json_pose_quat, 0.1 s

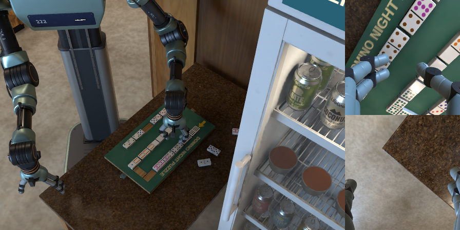R 579 -107 110, 0 0 -100, 0 100 0, 126, tips 0 -75 146, 12 74 147, -12 74 147. L 350 386 60, -1 0 -100, -19 -98 0, 37, tips 0 28 145, 12 -26 146, -12 -26 146. Base. Camera 1304 316 1398, -63 4 -78, 7 100 0
{"right": {"position": [0.579, -0.107, 0.110], "rotation": [0.001, 0.000, -1.000, 0.000], "gripper": 0.126, "thumb": [0.000, -0.075, 0.146], "index": [0.012, 0.074, 0.147], "middle": [-0.012, 0.074, 0.147]}, "left": {"position": [0.350, 0.386, 0.060], "rotation": [0.001, 0.996, -0.094, -0.003], "gripper": 0.037, "thumb": [0.000, 0.028, 0.145], "index": [0.012, -0.026, 0.146], "middle": [-0.012, -0.026, 0.146]}, "base": [0.000, 0.000, 0.000]}

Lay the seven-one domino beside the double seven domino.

{"right": {"position": [0.580, -0.107, 0.110]}, "left": {"position": [0.342, 0.436, 0.060], "rotation": [0.000, 0.999, 0.046, -0.001], "index": [0.012, -0.027, 0.146]}}
